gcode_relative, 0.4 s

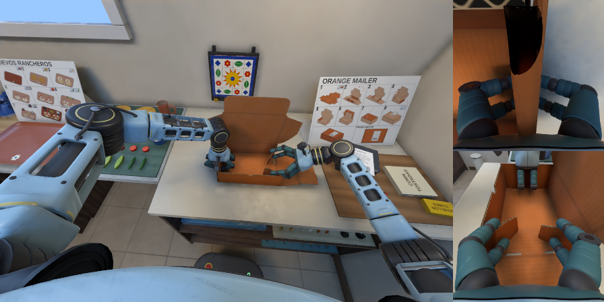R 492 -133 57, 1 86 -50, 100 1 4, 86, tips 20 -52 132, 19 51 131, -19 45 132, -19 -42 132. L 486 88 -4, 0 -1 -100, -6 100 -1, 8, tips 19 12 109, 19 -12 109, -19 -12 110, -19 12 109. Base. Head 8 52. Camera 122 10 580, 61 9 -79, 14 -99 0

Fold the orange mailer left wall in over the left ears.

T1 G91 G1 X0.0 Y0.0 Z0.0 A0.0 B0.0 C0.0 S71.2
T1 M100 (thumb) -0.4 3.8 -1.5
T1 M100 (index) 0.0 -4.0 -0.8
T1 M100 (middle) 0.0 -3.8 -1.0
T1 M100 (ring) 0.0 4.3 -1.9
T2 G91 G1 X0.1 Y-0.3 Z0.7 A0.0 B0.0 C0.0 S7.4
